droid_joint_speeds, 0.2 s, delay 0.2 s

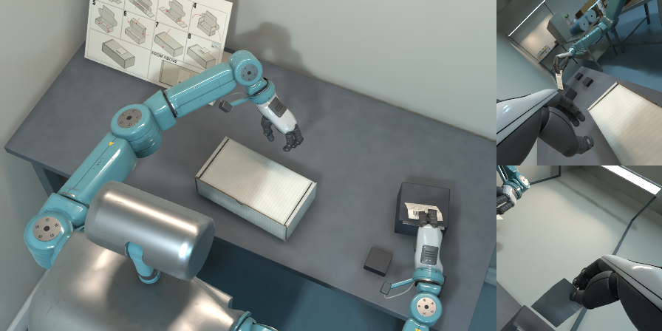R joints 10 50 5 101 -40 13 93, 597 -388 965, 84 28 -47, 44 15 88, 0, tips 16 44 124, 24 52 124, 6 53 126. L joints 100 5 -73 42 107 -80 -57, 611 0 979, 0 0 -100, 5 100 0, 30, tips 15 -25 124, 21 -70 126, 4 -70 125. Torso joints 232. Base. Camera -263 -436 2454, 45 27 -85, 50 -87 -1

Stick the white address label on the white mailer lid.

[0.28, 0.28, -0.93, 0.77, 0.01, -1.37, -0.09, 1.00, 0.000, 0.000, 0.000, 0.000, 0.000, 0.000, 0.000, 0.000, 0.000, 0.01, 0.01, 0.00, 0.01, 0.00, 0.00, 0.01, 0.69, 0.000, 0.000, 0.000, 0.000, 0.000, 0.000, 0.000, 0.000, 0.000, -0.003, 0.000, 0.000, 0.00]
